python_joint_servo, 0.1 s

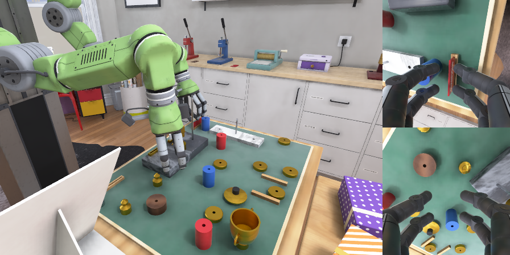R joints -5 1 49 54 45 -122 -71, 558 -148 114, 8 5 -100, -48 88 0, 40, tips 19 -28 147, 18 28 146, -18 28 147, -18 -28 147. L joints 12 -25 51 71 38 -93 -1, 506 242 58, 36 -10 -93, -89 27 -38, 19, tips 18 18 147, 18 -17 147, -18 -18 147, -18 18 147. Torso joints 827. Base. Camera 738 -568 424, -27 85 -45, 96 29 -1
right.servo_j([-0.082, 0.011, 0.854, 0.947, 0.781, -2.136, -1.245])
right.gripper.move(0.040)
right.move_thumb(0.019, -0.028, 0.147)
right.move_index(0.018, 0.028, 0.146)
right.move_middle(-0.018, 0.028, 0.147)
right.move_ring(-0.018, -0.028, 0.147)
left.servo_j([0.208, -0.438, 0.889, 1.245, 0.665, -1.618, -0.025])
left.gripper.move(0.019)
left.move_thumb(0.018, 0.018, 0.147)
left.move_index(0.018, -0.017, 0.147)
left.move_middle(-0.018, -0.018, 0.147)
left.move_ring(-0.018, 0.018, 0.147)
torso.move(0.827)
base.move(0.000, 0.000, 0.000)

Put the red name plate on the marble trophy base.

right.servo_j([-0.083, 0.010, 0.853, 0.950, 0.777, -2.134, -1.247])
right.move_middle(-0.018, 0.029, 0.147)
right.move_ring(-0.018, -0.029, 0.146)
left.servo_j([0.207, -0.437, 0.888, 1.245, 0.665, -1.618, -0.024])
left.gripper.move(0.020)
left.move_thumb(0.018, 0.017, 0.146)
left.move_index(0.018, -0.018, 0.147)
left.move_middle(-0.018, -0.018, 0.146)
